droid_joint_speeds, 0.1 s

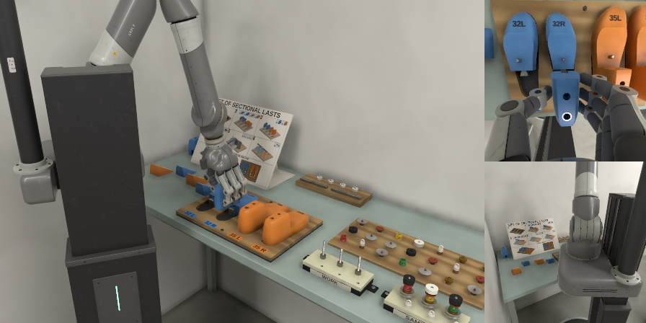R joints 91 23 -5 144 43 6 13, 34 -359 94, 2 -17 -99, -90 -43 6, 43, tips 0 -34 175, 30 33 178, 0 32 178, -30 29 178. Torso joints 862. Base. Camera -1132 -25 709, 88 -29 -38, -32 -95 1

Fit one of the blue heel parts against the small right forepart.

[0.34, 0.18, 0.39, -0.01, 0.15, -0.28, -0.03, 0.81, 0.000, 0.000, 0.000, 0.000, 0.000, 0.000, 0.000, 0.000, 0.000, 0.000, 0.000, 0.000, 0.001, 0.000, 0.000, 0.00]
